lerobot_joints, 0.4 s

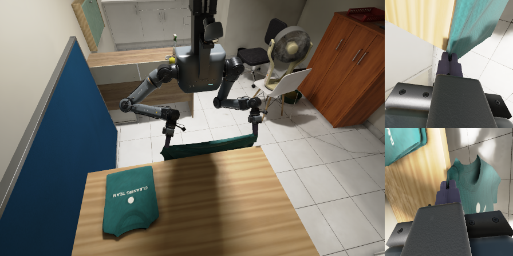R joints 14 59 -51 141 39 -100 119, 404 -296 857, 55 -31 -78, -82 -1 -57, 4. L joints -9 -12 15 142 19 -96 -127, 401 323 857, 57 0 -82, -82 -1 -57, 4. Torso joints 322. Base. Camera 1142 -273 1838, -65 13 -75, 18 98 1
{"right_j1.pos": 13.9, "right_j2.pos": 58.9, "right_j3.pos": -51.1, "right_j4.pos": 141.1, "right_j5.pos": 38.9, "right_j6.pos": -100.0, "right_j7.pos": 118.6, "right_grip.pos": 4, "left_j1.pos": -9.4, "left_j2.pos": -12.0, "left_j3.pos": 14.8, "left_j4.pos": 141.8, "left_j5.pos": 18.9, "left_j6.pos": -96.4, "left_j7.pos": -127.3, "left_grip.pos": 5, "t1.pos": 322.2, "forward.pos": 0.0, "left.pos": 0.0, "turn_left.pos": 0.0}

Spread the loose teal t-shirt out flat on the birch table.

{"right_j1.pos": 14.5, "right_j2.pos": 58.8, "right_j3.pos": -50.4, "right_j4.pos": 141.7, "right_j5.pos": 39.5, "right_j6.pos": -101.4, "right_j7.pos": 117.4, "right_grip.pos": 0, "left_j1.pos": -8.8, "left_j2.pos": -10.5, "left_j3.pos": 14.4, "left_j4.pos": 142.4, "left_j5.pos": 18.6, "left_j6.pos": -98.0, "left_j7.pos": -125.8, "left_grip.pos": 2, "t1.pos": 290.4, "forward.pos": 0.0, "left.pos": 0.0, "turn_left.pos": 0.0}
